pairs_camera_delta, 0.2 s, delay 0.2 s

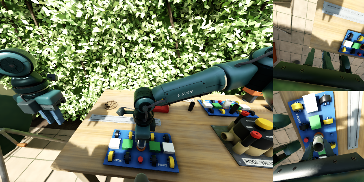R 22 202 385, 0 84 54, 8 -54 84, 33. L -295 107 334, 0 85 53, 100 5 -7, 26. Base. Camera 461, 0 -85 -53

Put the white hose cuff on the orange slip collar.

R: position x=+0 y=+3 z=+3 rotation rx=+0.0 ry=-0.1 rz=-0.1 grip=-32
